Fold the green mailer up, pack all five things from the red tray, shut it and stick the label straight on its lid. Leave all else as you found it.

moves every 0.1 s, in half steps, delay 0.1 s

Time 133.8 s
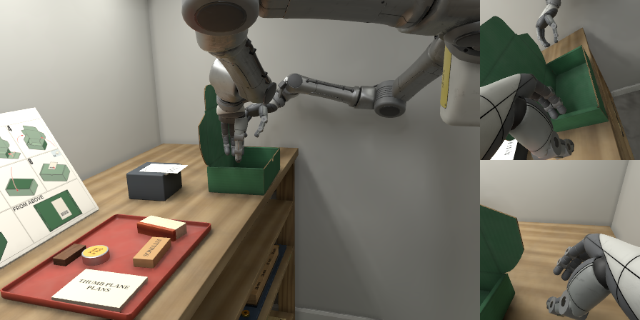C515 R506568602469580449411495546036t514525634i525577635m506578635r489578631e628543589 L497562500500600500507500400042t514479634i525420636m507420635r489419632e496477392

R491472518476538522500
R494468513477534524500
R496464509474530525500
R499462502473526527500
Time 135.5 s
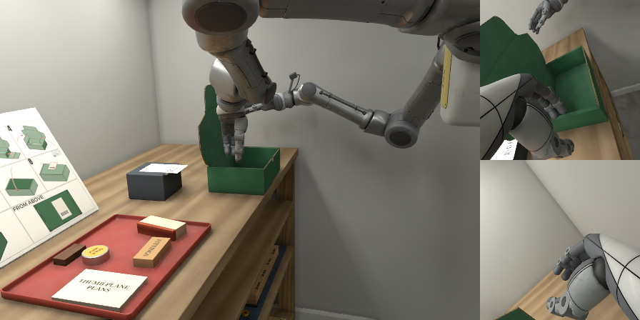C515 R503547605419526447445500583036t514525634i525577635m506578635r489578631e632564570 L497562500500600500507500400042t514479634i525420636m507420635r489419632e496477392

R502496496
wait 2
R501498498
R496498498 L498498499 B499501499
R489498499500498500500 L494498499500498500500 B497502497
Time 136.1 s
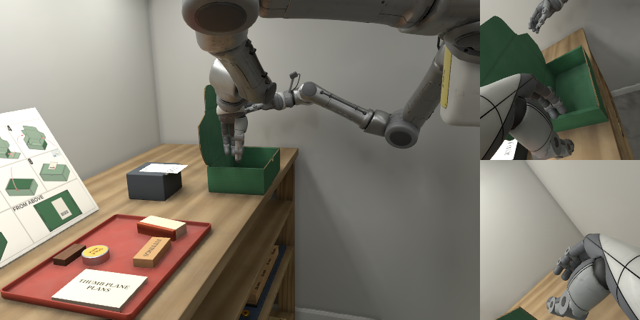C515 R503547605419526447445500583036t514525634i525577635m506578635r489578631e632564570 L497562500500600500507500400042t514479634i525420636m507420635r489419632e496477392

R483496498 L492498498 B494503494
R476496499500498500500 L490498497500498500500 B492504492
R472496498500496500500 L486498497499496502500 B491506491
R467498499500496500500 L480498499 B489507490
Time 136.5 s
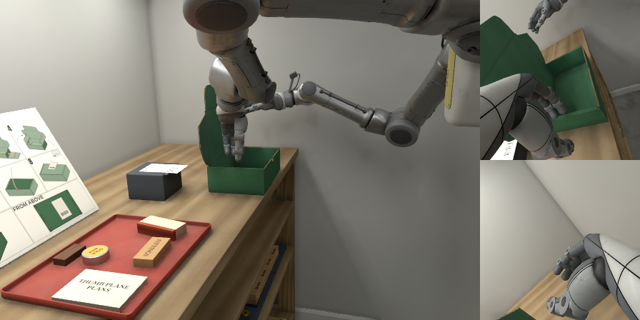C515 R503547605419526447445500583036t514525634i525577635m506578635r489578631e632562569 L497562500500600500507500400042t514479634i525420636m507420635r489419632e496477393

R462500501500496500500 L476498499500496500500 B488507489
R458496499500496500500 L478498500502494501500 B487507488
R459496502500496500500 L478498500502494501500 B487508487
R460498500500496500500 L479500498500494500500 B487508487
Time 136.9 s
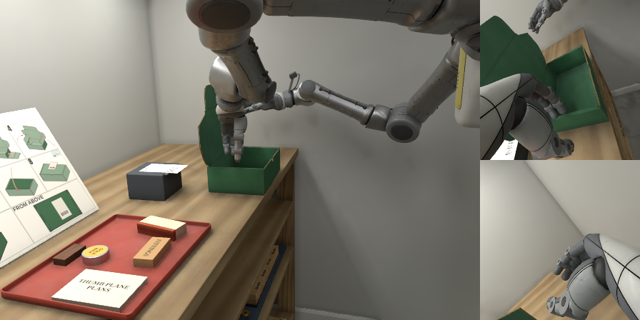C515 R503547605420526446445500583036t514525634i525577635m506578635r489578631e632558567 L497562500500600500507500400042t514479634i525420636m507420635r489419632e497477393

R460496500503496499500 L476498499 B487508487
R460498500503496499500 L476498499500496500500 B487508488
R463498502500496500500 L480498499500496500500 B488507489
R469496500 L483498498500496500500 B490506490
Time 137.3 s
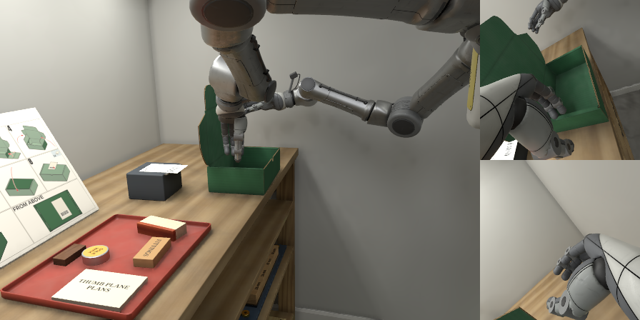C515 R503547605420526447445500583036t514525634i525577635m506578635r489578631e632553564 L497562500500600500506500400042t514479634i525420636m507420635r489419632e499476393

R475496501500498500500 L487498500500496500500 B491505491
R479498501 L489498499 B493504493
R487498500501498498500 L494498499501498503500 B495503496
B497502498
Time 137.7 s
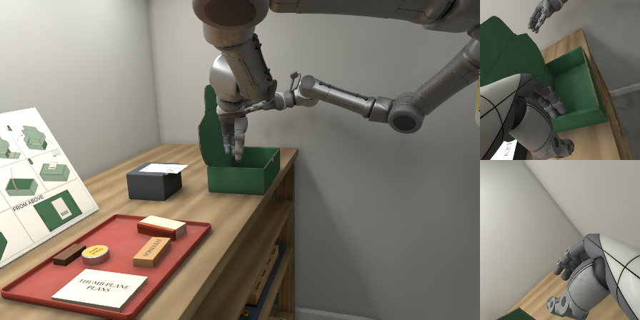C515 R504547605419526447445500584036t514525634i525577635m506578635r489578631e631549561 L497562500500600500506500400042t514479634i525420636m507420635r489419632e500476394

hold
R503498499 L501500498
hold
R501498498
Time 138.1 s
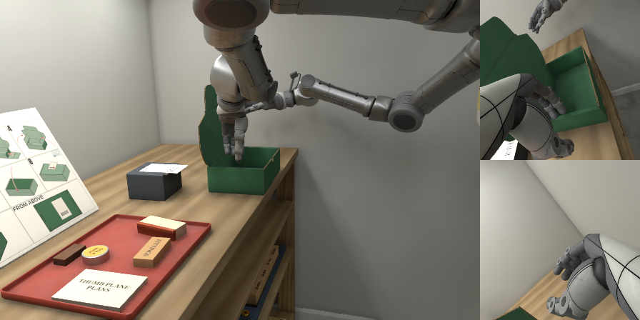C515 R504547605420526447445500583036t514525634i525577635m506578635r489578631e631548561 L497562500499600500506500400042t514479634i525420636m507420635r489419632e500476393

hold
hold
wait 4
R502496496e492504503 L503496499e502502505
Re493510505 Le502504505
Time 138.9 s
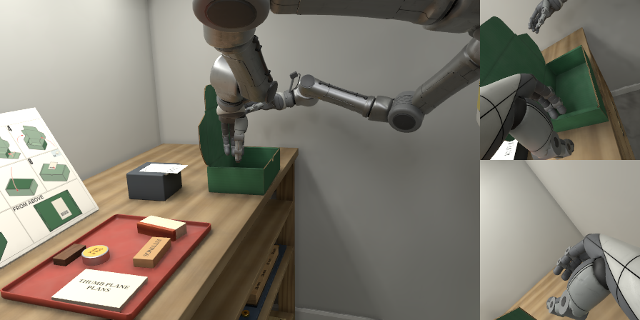C515 R504547605420526447445500583036t514525634i525577635m506578635r489578631e631548561 L497562500500600500506500400042t514479634i525420636m507420635r489419632e500476393

R503496499e493514505 Le503504504
R503494499e491514505 Le503504504
Re492518507 Le503506504
Re491522509 Le504508502
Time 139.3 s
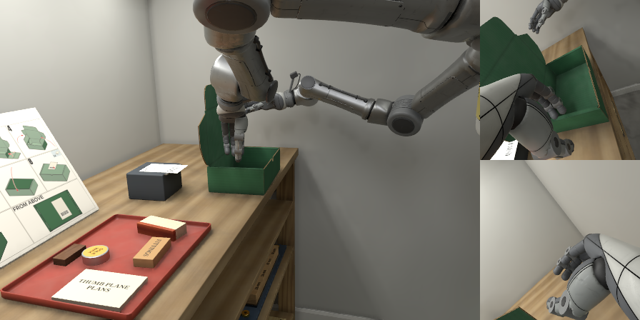C515 R504547605420527447445500583036t514525634i525577635m506578635r489578631e631553562 L497562500500600500506500400042t514479634i525420636m507420635r489419632e501477392

Re489524508 Le505510503
Re489524508 L501496498e505510503
Re489524508 Le505512503
Re489524508 Le505514503
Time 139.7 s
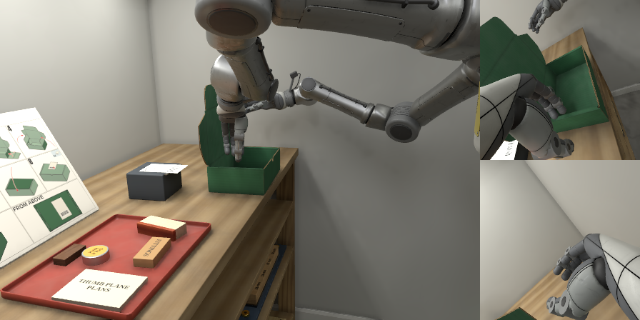C515 R504546605420527447445500583036t514525634i525577635m506578635r489578631e630558563 L497561500499600500506500400042t514479634i525420636m507420635r489419632e501479392

Re489522508 Le505514503
Re489522508 Le505514503
Re489522508 Le505516503
Re489522508 Le505518503
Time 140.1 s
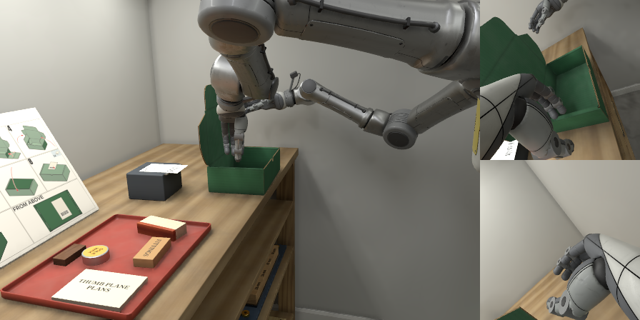C515 R504546605420527447445500583036t514525634i525577635m506578635r489578631e629563565 L497561500499600500506500400042t514479634i525420636m507420635r489419632e503482391

Re488520510 Le505518503
Re488520510 L503498499e505518503
Re489522508 Le506520501
Re490518506 Le505520503
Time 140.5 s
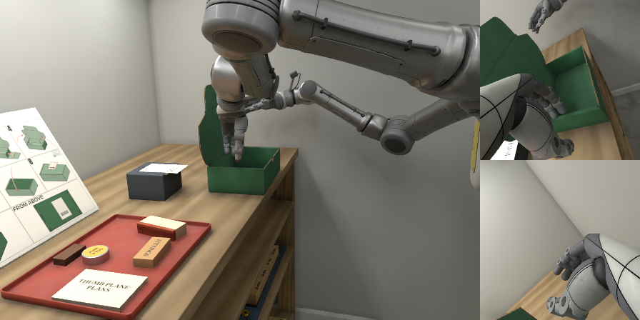C515 R504546605420527447445500583036t514525634i525577635m506578635r489578631e628569567 L497562500500600500506500400042t514479634i525420636m507420635r489419632e504485390

R501498498e491510505 L501500498e503516504
Re492506503 Le502510505
hold
hold
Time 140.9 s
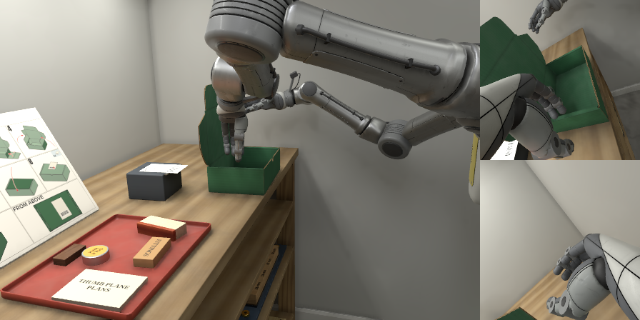C515 R504547605420527447445500583036t514525634i525577635m506578635r489578631e627572568 L497561500499600500506500400042t514479634i525420636m507420635r489419632e505488389

hold
hold
hold
L491502478500502500500t500501500i500498500m500499500r500498500
L479506456500504500500t499505500i500495500m500495500r500495500
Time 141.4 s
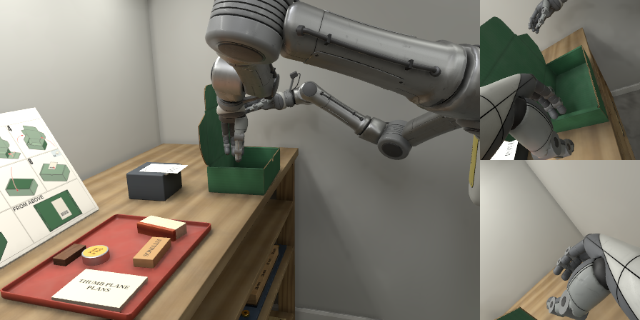C515 R504547605420526447445500583036t514525634i525577635m506578635r489578631e627572568 L497562500499600500506500400042t514479634i525420636m507420635r489419632e505488389

L466508432500506500500t499508500i500492500m500492500r500492500
L458510417500508500500t498510500i500490500m500490500r500490500
L451512405500508500500t498511500i500489500m500490500r500489500
L446514396500508500500t498511499i500489500m500489500r500489500
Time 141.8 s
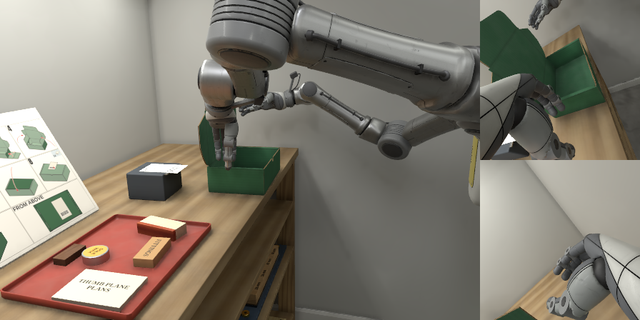C515 R504547605420526447445500583036t514525634i525577635m506578635r489578631e627572568 L490563487499600500502500400058t513486634i525412636m507412635r489411632e506490378

L443514394500510500500t498511499i500490500m500489500r500489500e515522434
L443514394500510500500t498511500i500490500m500489500r500490500e517516444
L445514395498510499500t498511500i500490500m500490500r500490500
L444512392498510499500t499509499i500491499m500490500r500491500
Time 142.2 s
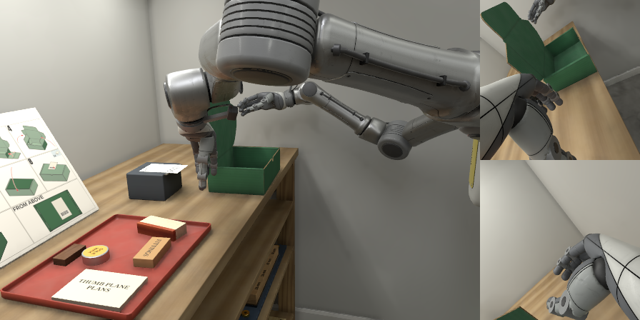C515 R504547605420527447445500583036t514525634i525577635m506578635r489578631e627572568 L478567465499600502495501400087t510501634i525397636m507397636r489397632e510494362

L444512392498510499500m500494500
L443514394498510499500
L445514395498508499500i500499500e509514478
L445514395500508500500e502514487
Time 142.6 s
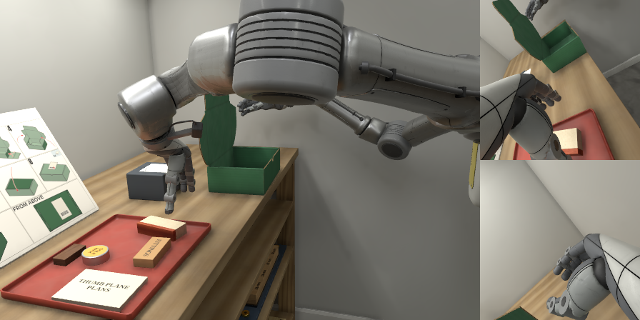C515 R504547605420527447445500583036t514525634i525577635m506578635r489578631e627572568 L465570442500600501487501401103t509509633i525389635m507388636r488388632e514499351

L445512395500510500500e499518493
L445514395498510499500e493524501
L445514395498510499500e489526508
L444514397498510499500e487526518
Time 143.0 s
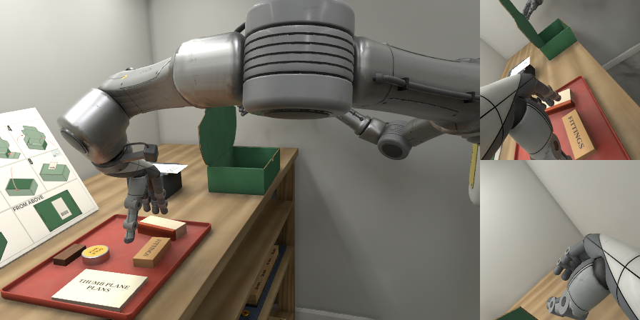C515 R504547605420527447445500583036t514525634i525577635m506578635r489578631e627572568 L453573419500600502480502402103t509509633i525388635m507388636r488388632e515502347

L449514404497508501500e479526525
L456516416497508501500
L470526443
L485536471
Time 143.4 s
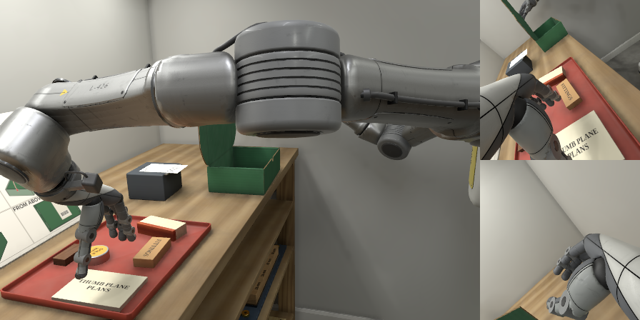C515 R503547605420527447445500583036t514525634i525577635m506578635r489578631e627572568 L442577399500600503474503404103t509510633i525388635m507388636r488388632e512508350

L495526491
hold
hold
hold
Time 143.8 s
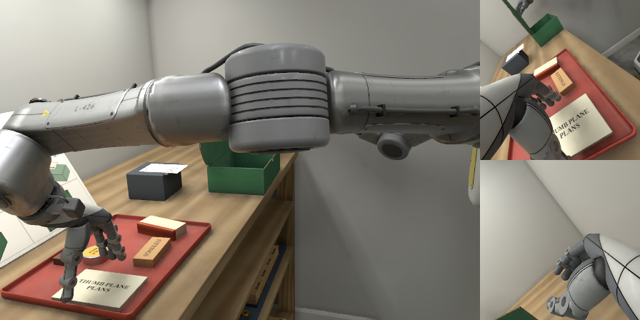C515 R503547605420527447445500583036t514525634i525577635m506578635r489578631e627572568 L439582394501600502473502404103t509510633i525388635m507388636r488388632e511511352

hold
hold
L504496502500502500500
hold
L504496502500500500500
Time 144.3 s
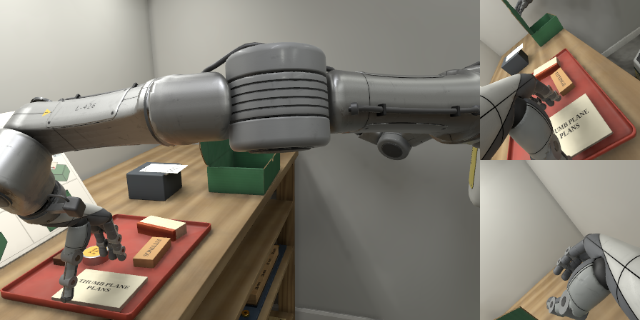C515 R503547605420527447445500583036t514525634i525577635m506578635r489578631e627572568 L439582395500600502473502404103t509510633i525388635m507388636r488388632e511511352

hold
hold
L506516501
L508536502
L506542501
